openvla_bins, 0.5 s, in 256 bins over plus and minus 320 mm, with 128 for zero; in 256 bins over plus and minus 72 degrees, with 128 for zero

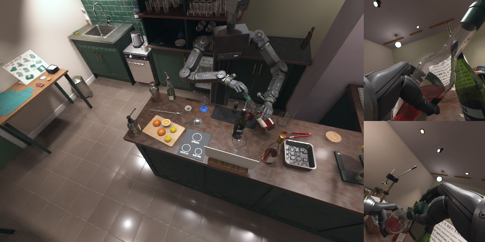R 417 -187 1128, 61 79 6, 13 -2 -99, 26, tips 14 19 104, 21 56 105, 5 57 105, -9 36 47, -18 35 43. L 528 -33 1146, -53 83 17, 7 -16 98, 70, tips 13 5 104, 17 -82 106, 3 -74 107, -12 -74 103, -23 -79 90. Base. Camera 1141, -10 -61 -79

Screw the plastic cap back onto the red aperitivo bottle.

129 129 129 71 56 122 35 128 128 128 128 128 128 128 128 128 128 128 128 128 128 128 128 128 128 128 128 128 175 128 128 128 128 128 128 128 128 128 128 128 128 128 128 128 128 128 128
